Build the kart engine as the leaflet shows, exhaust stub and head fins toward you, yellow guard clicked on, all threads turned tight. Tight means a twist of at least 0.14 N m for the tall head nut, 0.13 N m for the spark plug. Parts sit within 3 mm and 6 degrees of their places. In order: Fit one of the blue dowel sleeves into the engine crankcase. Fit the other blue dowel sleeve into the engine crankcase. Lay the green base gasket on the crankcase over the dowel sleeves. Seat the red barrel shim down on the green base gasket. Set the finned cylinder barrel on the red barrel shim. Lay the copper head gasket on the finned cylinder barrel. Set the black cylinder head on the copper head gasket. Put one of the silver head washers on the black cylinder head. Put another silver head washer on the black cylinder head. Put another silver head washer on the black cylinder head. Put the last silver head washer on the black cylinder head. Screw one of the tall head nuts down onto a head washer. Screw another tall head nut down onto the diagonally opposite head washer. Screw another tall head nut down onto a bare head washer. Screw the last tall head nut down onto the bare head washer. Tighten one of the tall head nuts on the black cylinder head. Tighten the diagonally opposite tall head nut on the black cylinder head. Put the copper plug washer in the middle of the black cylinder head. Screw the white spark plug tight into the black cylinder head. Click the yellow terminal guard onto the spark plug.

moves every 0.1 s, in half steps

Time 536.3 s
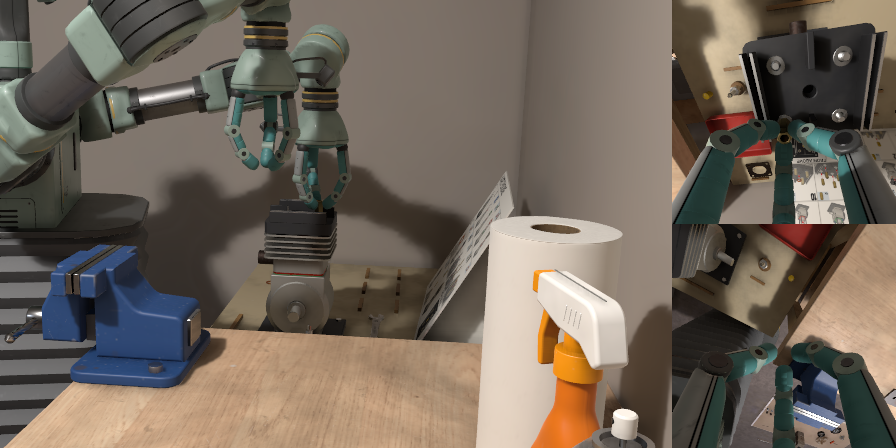C512 R476536529500600500489500401016t500484647i514509647m486508646e450490465 L494560582500600500476500597011t500513647i511493647m488493647e458515641

L498498500500628500500t500486491i483511488m518510488
L498498500500640500500t500487493i485509490m516509490e496482499
L498496500500644500500i485509490
L496496501500646500500t500485492i483510488m518511488
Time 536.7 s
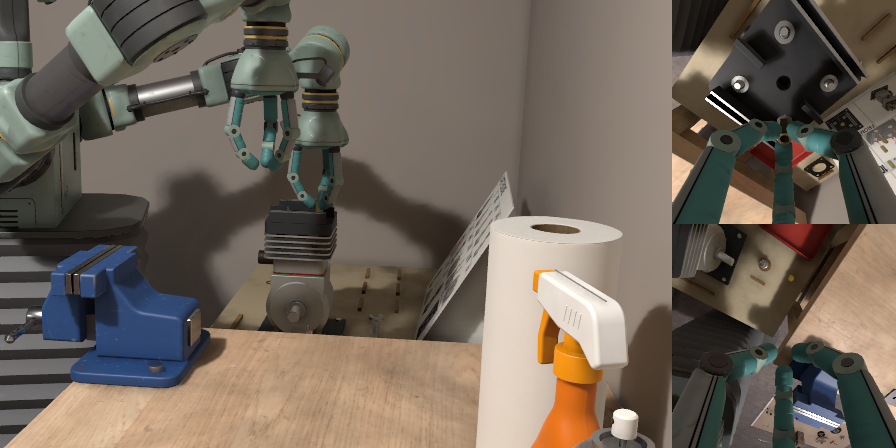C512 R476536529500600500489500401016t500484647i514509647m486508646e450490465 L494560582500600500545500589008t500512646i510494646m489494645e457512641

L496496501500646500500t500485491i482510487m518511487
L496496501502646500500
L496496501502646500500
L496496501502646500500t500484490i481511486m519512486
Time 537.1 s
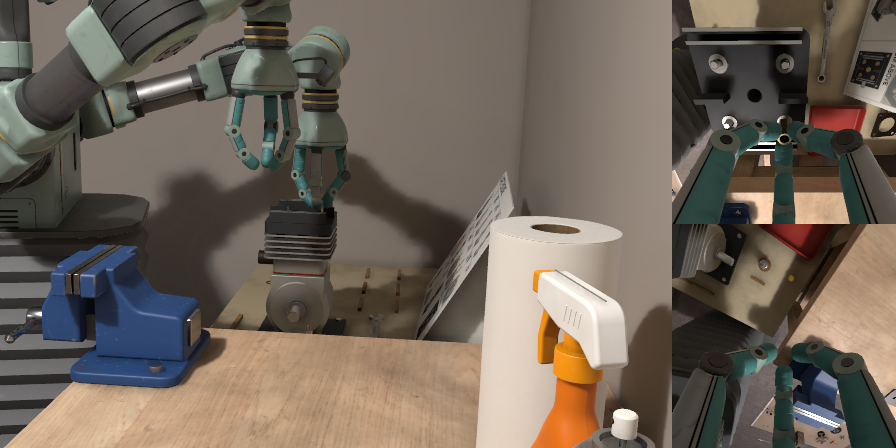C512 R476536529500600500489500401016t500484647i514509647m486508646e450490465 L494560582500600500595500532008t500512646i510495645m490494645e456508641

L496496501500646500500t500482490i479512485m520512485
L496496501500646502500t500482489i478512484m521513485e497488495
L496496501500646502500t500481489i477512483m522513484
L496496501500646502500
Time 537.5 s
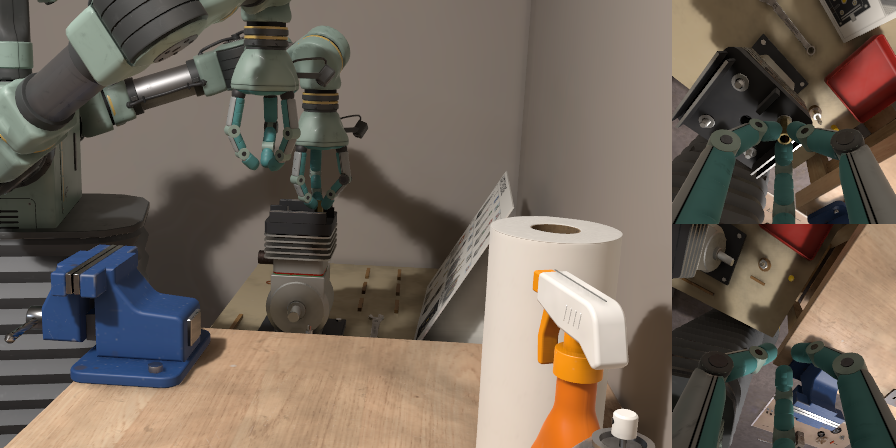C512 R476536529500600500489500401016t500484647i514509647m486508646e450490464 L494560582500600500590500456007t500512646i510495645m490494645e455505641

L496494501500646500500
L496494501500646500500
L496494501500646500500
L496494501500646500500
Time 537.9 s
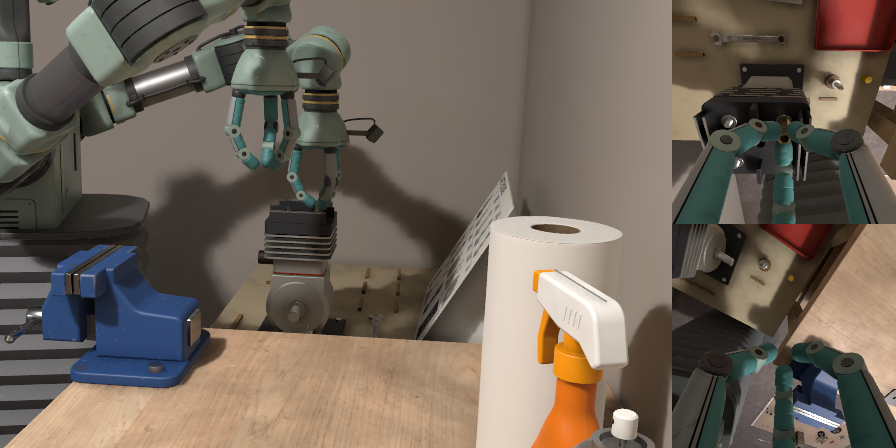C512 R476536529500600500489500401016t500484647i514509647m486508646e450490464 L494560582500600500533500406007t500512645i510495645m490494645e455502641

L496494501500646500500
L496494501500644500500
L496494501500646500500
L495494503500646500500
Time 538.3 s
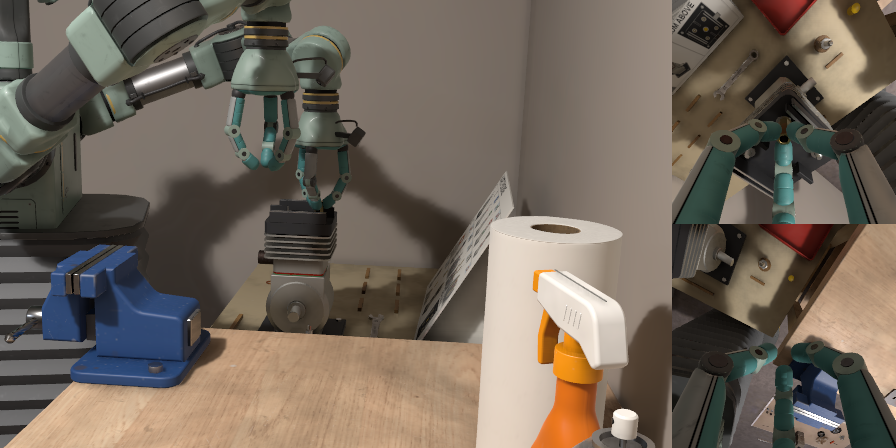C512 R476536529500600500489500401016t500484647i514509647m486508646e450490464 L494560582500600500457500410007t500511645i510494645m490494645e454500640

L497494503500646500500t500482490i478513484m521514485
L497494503502646500500e501500496
L497494503502644500500
L497496503502638500500
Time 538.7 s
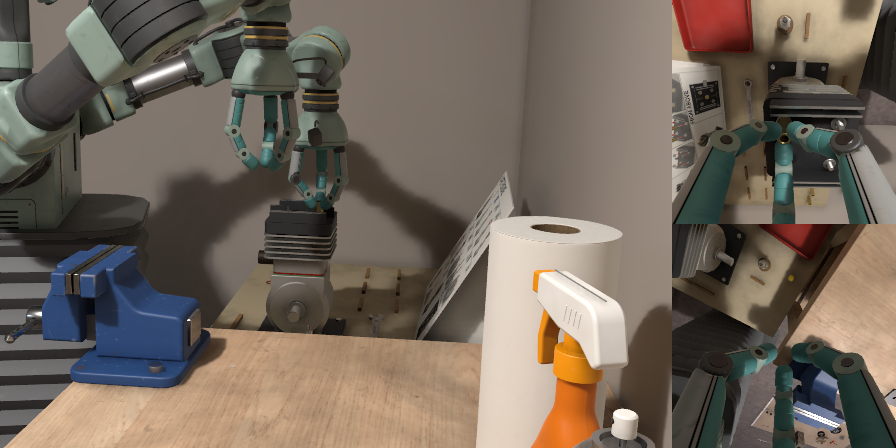C512 R476536528500600500489500401016t500484647i514509647m486508646e450490464 L494560582500600500406500466007t500511646i510494645m490494645e453499640

L497496503500602500500t500483490i480512485m520513485
L497494503500560500500
Lt500486492i483510488m516511488
L497494503500508500500t500489495i487508492m513509492
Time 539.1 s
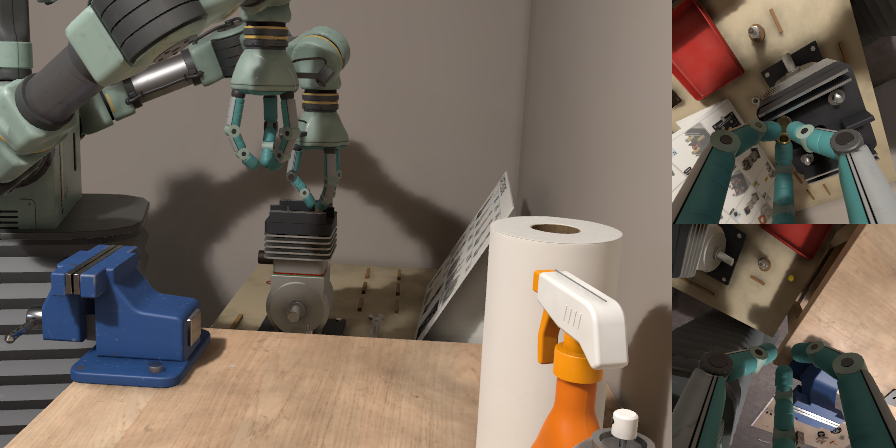C512 R476536528500600500489500401016t500484647i514509647m486508646e450490465 L494560582500600500400500509008t500512646i510494645m490494645e453499640

Lt500488494i486508491m514510491
Lt500489494m513509491
Li487507492m512509492
L497496503500498500500t500494497i493504496m506505496
L497496503500494500500t500500501i500501500m501500500
L497496503500484500500t500502500i501499500m499499500
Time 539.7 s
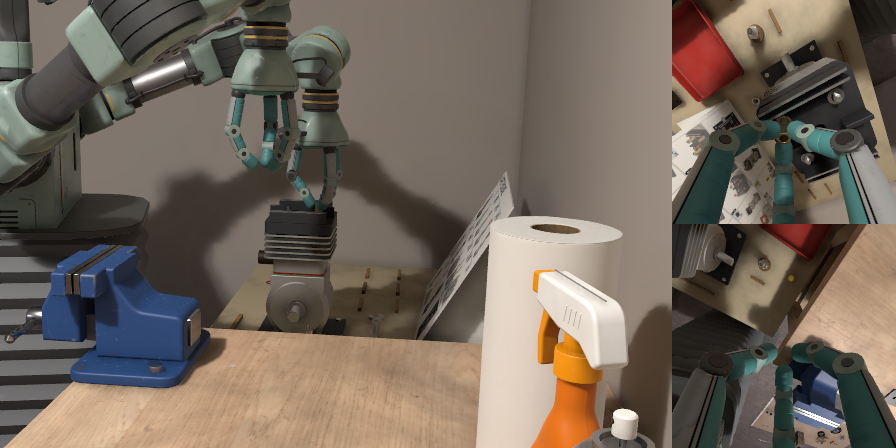C512 R476536528500600500489500401016t500484647i514509647m486508646e450490465 L494560582500600500400500510010t500513647i511494646m489493646e453499640

L497496503500472500500t500503500i502499500m498499500
L496496501500446500500t500504499i502498499m497499499
L496498501500412500500i502499500m497499500
L496498501500382500500i502499500m498499500
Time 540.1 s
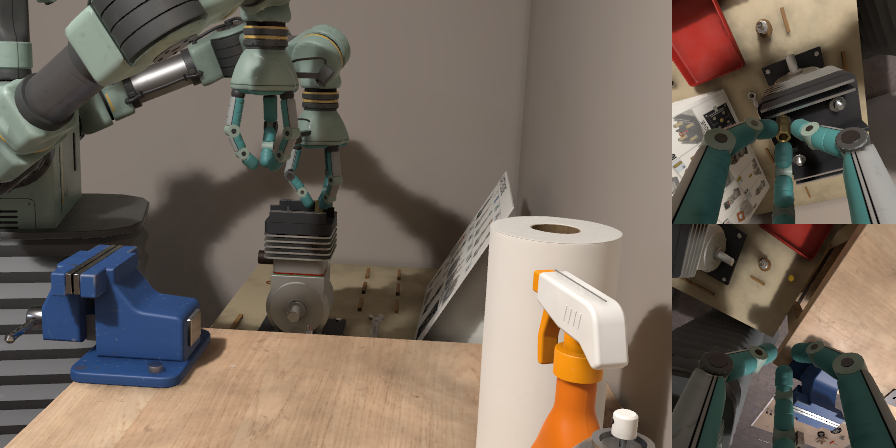C512 R476536529500600500489500401016t500484647i514509647m486508646e450490465 L494560582500600500401500486016t500517646i514492646m486492645e453499640

L496498501500364498500t500502500i502499500
L498498502500356498500m498499501
L498498502500354498500i502499501
L498498502498354498500
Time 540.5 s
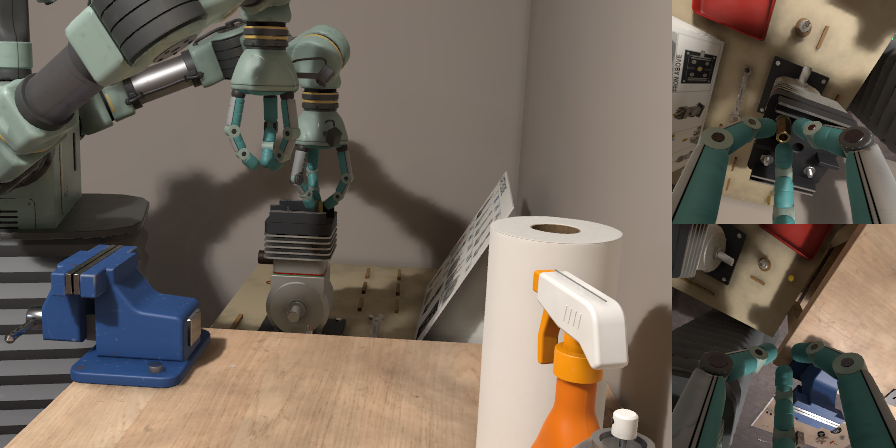C512 R476536529500600500489500401016t500484647i514509647m486508646e450490465 L494560582500600500436500423020t500519646i515491646m485491646e454500640

L497496503498354498500
L497498503498354498500
L497498503500354500500e508520498
L496498501500354500500
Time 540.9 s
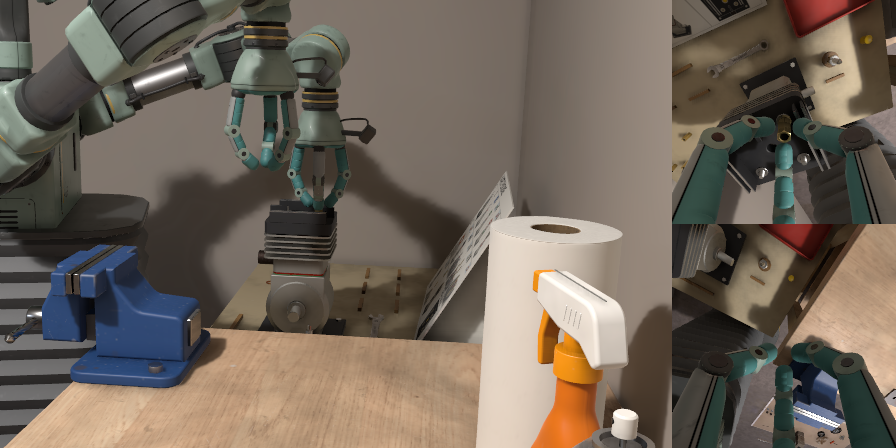C512 R476536529500600500489500401016t500484647i514509647m486508646e450490465 L494560582500600500509500400022t500519646i516491647m484491646e454501641

L498496500500354500500
L498498500500356498500
L496498501500356498500
L496498501500354498500
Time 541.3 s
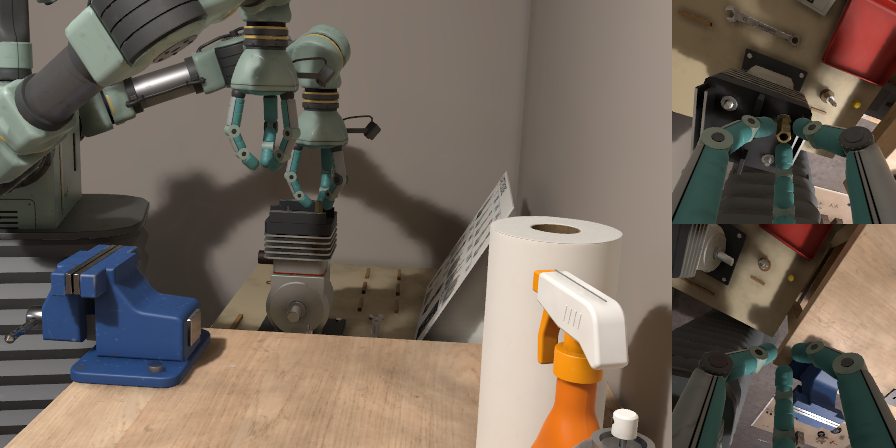C512 R476536528500600500489500401016t500484647i514509647m486508646e450490465 L494560582500600500576500435022t500519646i516491647m484491646e455504641

L497496503498354498500
L497496503498354498500
L498498502498354498500e508526500
L496498501500354500500
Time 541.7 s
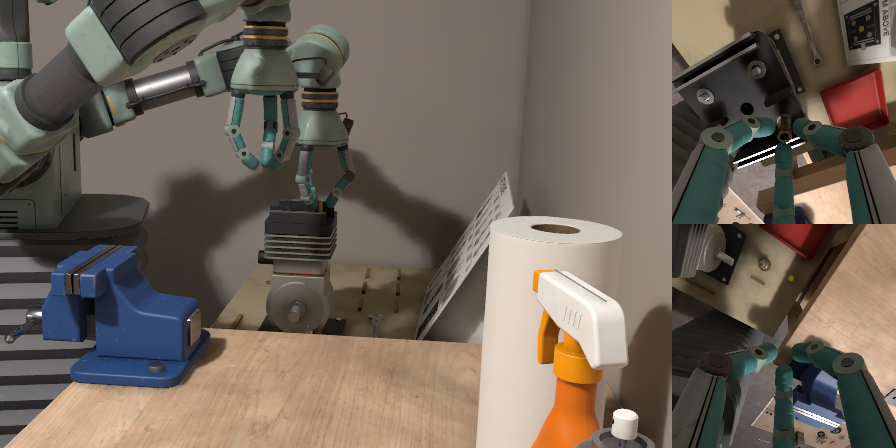C512 R476536529500600500489500401016t500484647i514509647m486508646e450490465 L494560582500600500600500508022t500519646i516491647m484491646e456506642

L498498500500354500500
L496498501500354500500
L498498500498354500500
L496498501498354498500
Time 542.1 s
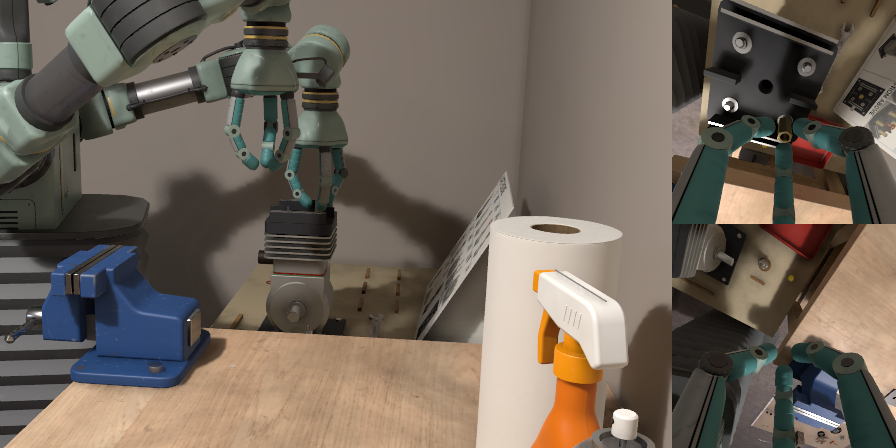C512 R476536528500600500489500401016t500484647i514509647m486508646e450490465 L494560582500600500565500576022t500519646i516491647m484491646e457510641

L497498503498354498500e510532498
L497498503500354498500
L498498502500356500500
L498498500500378500500
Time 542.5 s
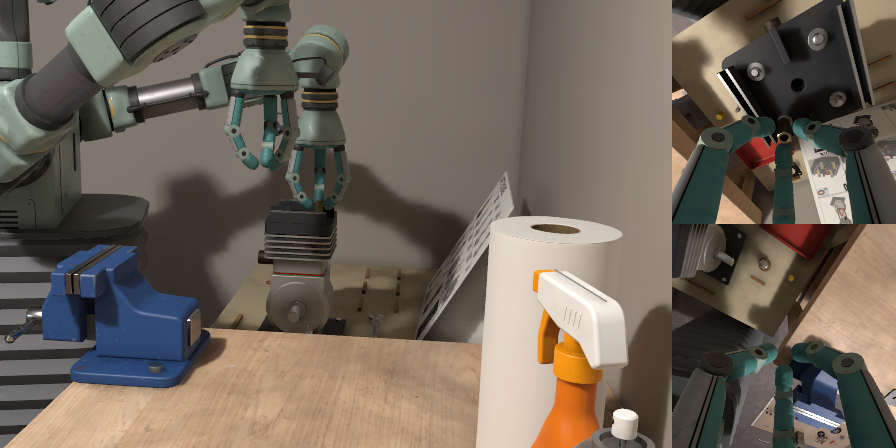C512 R476536529500600500489500401016t500484647i514509647m486508646e450490465 L494560582500600500493500600022t500519646i516491647m484491646e458514641

L498498500500420500500
hold
hold
hold
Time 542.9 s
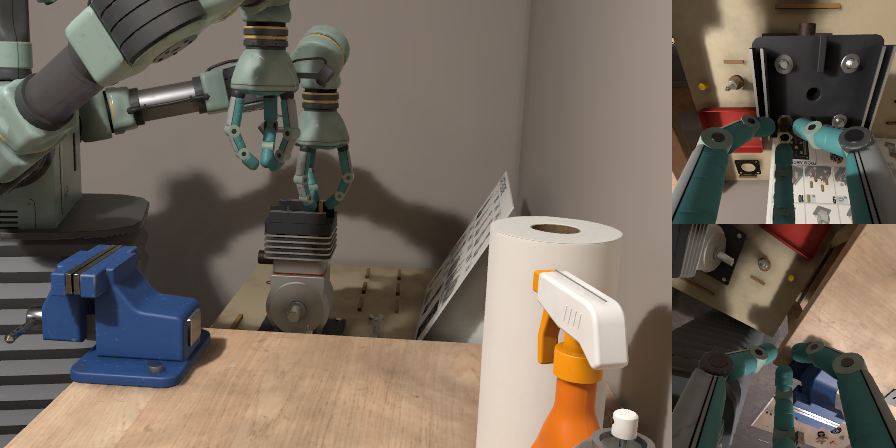C512 R476536528500600500489500401016t500484647i514509647m486508646e450490465 L494560582500600500460500591022t500519646i516491647m484491646e458516641

hold
L497498503500502500500t500497500i496502499m503502500
L497498503500508500500t500496500i495503499m504502500
L497498503500522500500i495502500m504503500
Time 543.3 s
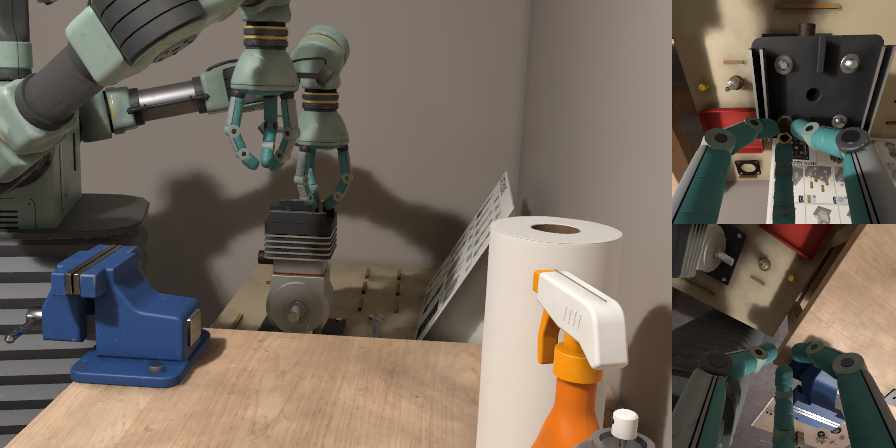C512 R476536529500600500489500401016t500484647i514509647m486508646e450490465 L494560582500600500461500592015t500516646i513493646m487492647e458516641

L497498503500540500500t500496500i496502500m504503500
L497498503500572500500t500500501i499500499m501501499
L497498503500604500500t500494497i492505495m510505495
L496498501500628500500t500488493i484510489m518509489
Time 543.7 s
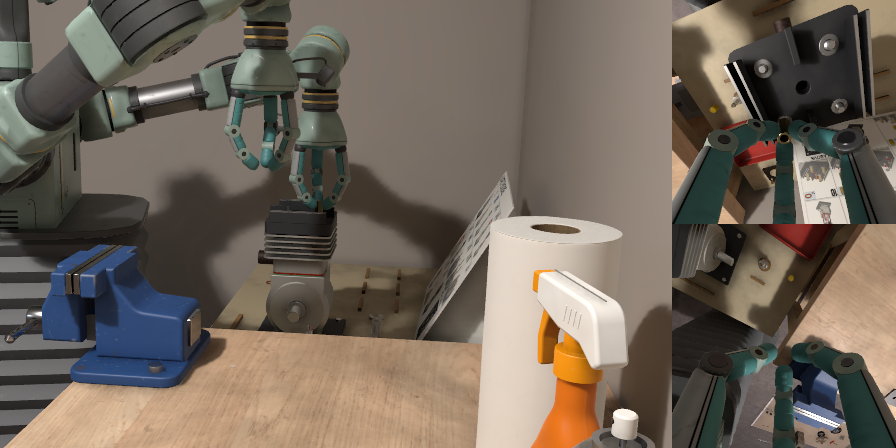C512 R476536528500600500489500401016t500484647i514509647m486508646e450490465 L494560582500600500499500600010t500513646i510494645m488494646e458514641

L496498501500640500500t500485492i482511488m520511487
L496496501500644500500t500484490i480512485m522512484
L497496503500646500500t500482489i476513483m524514482e496482499
L497494503500646500500t500480487i474514480m526515479
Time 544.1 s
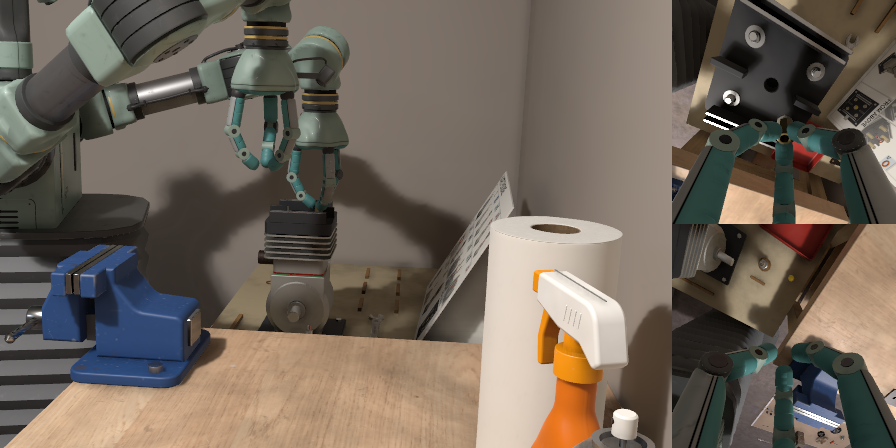C512 R476536529500600500489500401016t500484647i514509647m486508646e450490465 L494560582500600500569500573007t500512645i510495645m490494645e457510642

L497494503500646500500t500479487i473515479m527516478
L498494500500646500500t500478486m528516477
L498494500502646500500i473516478
L496494501502646500500
